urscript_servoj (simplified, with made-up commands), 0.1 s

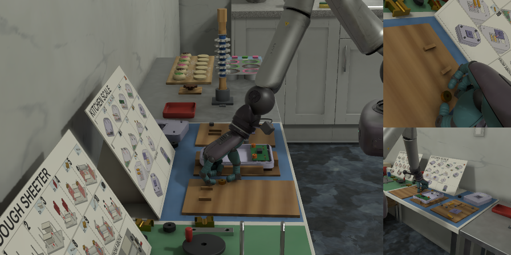R joints -16 43 22 110 -136 11 122, 473 308 5, 0 -1 -100, 77 64 0, 17, tips 17 25 107, 17 69 108, 7 44 74, -10 40 66, -21 39 60. Torso joints 638. Base. Camera 60 1636 641, 33 -89 -33, -94 -34 -2
servoj([-0.2873, 0.7531, 0.3756, 1.9155, -2.3786, 0.1940, 2.1330])
rq_move(210)
set_thumb([0.017, 0.025, 0.107])
set_index([0.017, 0.069, 0.108])
set_middle([0.007, 0.044, 0.074])
set_ring([-0.010, 0.040, 0.066])
set_little([-0.021, 0.039, 0.060])
set_torso([0.638])
set_base([0.000, 0.000, 0.0000])

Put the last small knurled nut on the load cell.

servoj([-0.2683, 0.7641, 0.3957, 1.9179, -2.3945, 0.2064, 2.1376])
rq_move(209)
set_thumb([0.017, 0.024, 0.107])
